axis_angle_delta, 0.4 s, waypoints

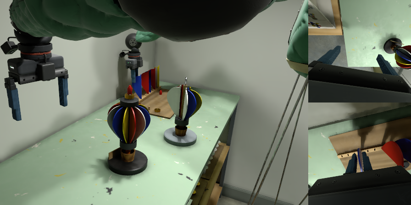R 949 -151 127, -7 -2 -100, 25 -97 0, 17. L 580 621 291, 0 0 -100, 0 -100 0, 110. Base. Camera 14 948 547, 55 -76 -35, -80 -60 6

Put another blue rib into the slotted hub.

right position: 0.0 0.0 0.0; rotation: -0.37 0.93 -0.03 0.1; gripper: 0.0
left position: 0.0 0.0 0.0; rotation: 0.91 -0.24 0.33 0.1
base: 0.0 0.0 0.0
